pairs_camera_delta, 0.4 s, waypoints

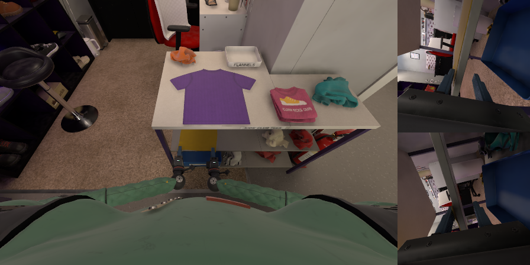R 90 125 947, 0 -77 63, 0 63 77, 44. L -120 117 952, -1 -77 64, 0 64 77, 43. Base. Head 0 58. Camera 1291, 0 -53 -85

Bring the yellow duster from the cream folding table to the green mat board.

R: position x=+0 y=+8 z=-4 rotation rx=-0.3 ry=+0.0 rz=+0.0 grip=-1 | L: position x=+1 y=+15 z=-8 rotation rx=-0.3 ry=+0.0 rz=+0.0 grip=-1
